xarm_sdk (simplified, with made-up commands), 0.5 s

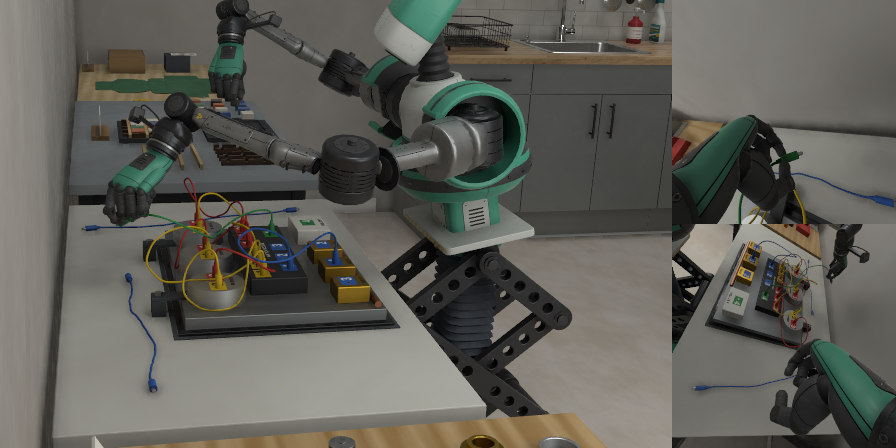R 404 -373 262, -14 -15 -98, 36 92 -19, 11, tips 17 28 106, 17 66 107, 6 44 74, -10 40 66, -21 39 60. L 682 167 148, 7 -7 -100, -78 -62 -1, 1, tips 17 -35 106, 18 -57 108, 7 -45 63, -10 -43 56, -22 -42 51. Base. Camera 763 1915 680, -24 -93 -29, -97 24 4
right.set_servo_cartesian([404.3, -372.8, 262.1, -169.0, -4.2, 158.0])
right.set_gripper_position(100)
right.move_thumb(17.1, 28.3, 106.1)
right.move_index(17.4, 65.6, 107.5)
right.move_middle(5.8, 43.5, 74.0)
right.move_ring(-9.9, 40.1, 65.8)
right.move_little(-21.4, 39.3, 59.9)
left.set_servo_cartesian([682.0, 167.3, 148.4, -179.5, -5.5, -51.4])
left.set_gripper_position(11)
left.move_thumb(17.0, -35.1, 106.1)
left.move_index(18.4, -57.1, 108.3)
left.move_middle(6.5, -45.5, 62.7)
left.move_ring(-10.1, -43.3, 56.0)
left.move_little(-21.8, -41.8, 51.0)
base.move(0.0, 0.0, 0.0)

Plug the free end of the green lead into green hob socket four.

right.set_servo_cartesian([404.2, -372.7, 262.5, -169.0, -4.2, 158.0])
right.set_gripper_position(102)
right.move_thumb(16.5, 28.2, 106.1)
right.move_index(17.0, 65.6, 107.7)
right.move_middle(5.7, 43.6, 74.3)
right.move_ring(-9.9, 40.2, 65.6)
right.move_little(-20.8, 39.1, 59.0)
left.set_servo_cartesian([622.5, 138.1, 226.1, -179.0, 4.0, -84.7])
left.set_gripper_position(0)
left.move_thumb(18.0, -41.6, 103.1)
left.move_index(19.3, -51.5, 105.4)
left.move_middle(6.6, -45.5, 62.6)
left.move_ring(-10.2, -43.5, 55.6)
left.move_little(-21.4, -41.8, 51.0)
